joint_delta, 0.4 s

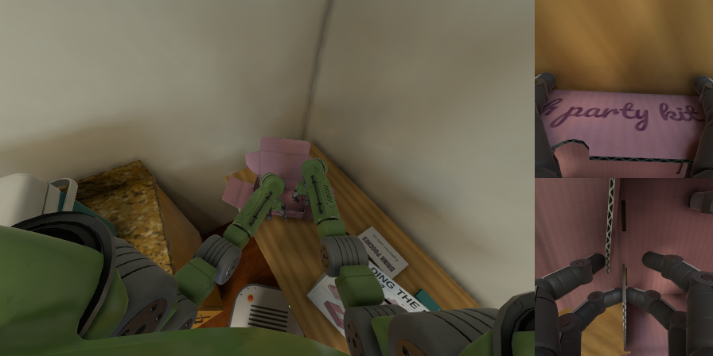R joints -13 4 50 39 32 -106 -44, 568 -93 55, 10 0 -100, 0 100 0, 34, tips 18 -24 146, 18 25 146, -18 7 140, -18 -7 140. L joints -20 -9 54 44 34 -107 -34, 483 56 14, 2 0 -100, -4 100 0, 126, tips 19 74 146, 18 -73 146, -18 -75 146, -18 75 146. Torso joints 779. Base. Camera 102 12 817, 59 10 -80, 16 -99 0

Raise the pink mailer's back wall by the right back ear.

R499497494499498507497500t500500500i500500500m500489495r500512494 L503514487485503504497500t500500500i500499500m500513503r500483505 B500500500
